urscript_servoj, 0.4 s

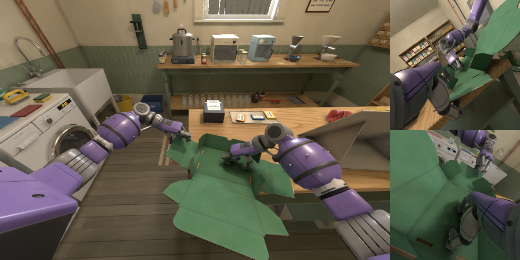R joints 69 20 -51 70 80 -80 -55, 491 -27 879, -13 -2 -99, -2 100 -2, 30, tips 16 16 107, 16 78 107, 6 43 74, -10 40 66. L joints 51 43 -24 73 109 -80 -81, 494 223 931, 7 -41 -91, -14 90 -42, 30, tips 15 -16 107, 16 -78 107, 6 -44 74, -10 -40 66. Torso joints 482. Base. Head 20 42. Camera 137 29 1379, 69 26 -67, 35 -94 0
servoj([1.1969, 0.3427, -0.8866, 1.2276, 1.4010, -1.3928, -0.9602]) # right
rq_move(176) # right
set_thumb([0.016, 0.016, 0.107]) # right
set_index([0.016, 0.078, 0.107]) # right
set_middle([0.006, 0.043, 0.074]) # right
set_ring([-0.010, 0.040, 0.066]) # right
servoj([0.8980, 0.7568, -0.4116, 1.2677, 1.8998, -1.3983, -1.4103]) # left
rq_move(175) # left
set_thumb([0.015, -0.016, 0.107]) # left
set_index([0.016, -0.078, 0.107]) # left
set_middle([0.006, -0.044, 0.074]) # left
set_ring([-0.010, -0.040, 0.066]) # left
set_torso([0.482])
set_base([0.000, 0.000, 0.0000])
set_head([0.3555, 0.7377])

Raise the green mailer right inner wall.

servoj([1.1913, 0.3358, -0.8906, 1.2056, 1.3991, -1.3859, -0.9771]) # right
rq_move(169) # right
set_thumb([0.014, 0.015, 0.108]) # right
set_index([0.015, 0.082, 0.109]) # right
set_middle([0.006, 0.043, 0.075]) # right
servoj([1.0604, 0.7764, -0.5588, 1.5623, 1.6651, -1.3901, -0.9797]) # left
rq_move(176) # left
set_thumb([0.016, -0.016, 0.107]) # left
set_middle([0.006, -0.044, 0.075]) # left
set_ring([-0.010, -0.040, 0.067]) # left
set_head([0.3570, 0.7374])
